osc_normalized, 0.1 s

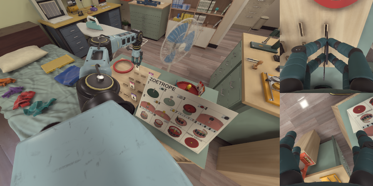R 418 -214 356, 0 0 -100, 0 100 0, 112, tips 19 -66 131, 19 66 131, -19 66 131, -19 -66 131. L 418 645 129, 0 0 -100, 88 47 0, 0, tips 18 8 130, 19 -6 131, -19 -6 131, -19 8 131. Base. Head 59 54. Camera 91 64 623, 30 50 -81, 85 -52 0

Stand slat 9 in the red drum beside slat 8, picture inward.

[0.000, 0.000, 0.000, 0.000, 0.000, 0.000, -1.00, 0.000, 0.000, 0.000, 0.000, 0.000, 0.000, 0.000, 0.000, 0.000, 0.000, 0.000, 0.000, 0.058, -0.101, 0.048, 0.001, -0.003, 0.112, 1.00, 0.000, 0.000, 0.000, 0.000, 0.000, 0.000, 0.000, 0.000, 0.000, 0.000, 0.000, 0.000, 0.000, 0.000, 0.000, 0.000, 0.000]
